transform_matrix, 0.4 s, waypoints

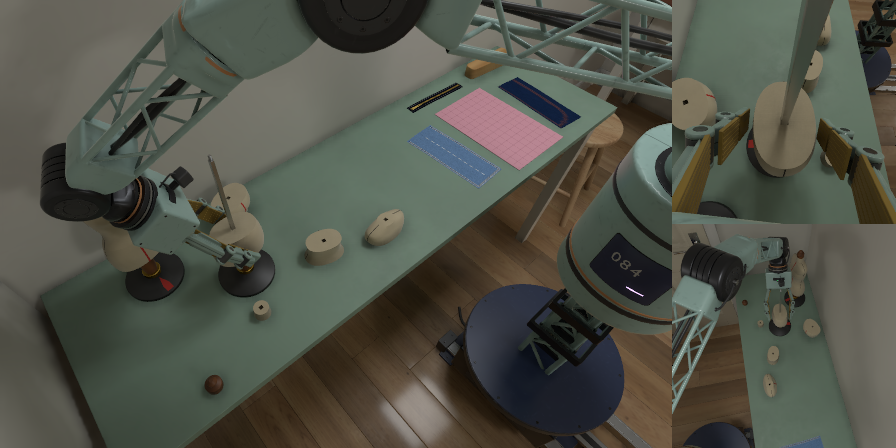R 672 -563 138, -55 7 -83, 13 99 0, 100. Camera 838 -38 858, -39 -47 -80, -77 64 0
matrix: -0.823 0.126 -0.554 0.672 0.104 0.992 0.070 -0.563 0.558 0.000 -0.830 0.138; gripper: 0.100

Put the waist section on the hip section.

matrix: -0.845 0.152 -0.512 0.656 0.132 0.988 0.076 -0.560 0.518 -0.003 -0.855 0.215
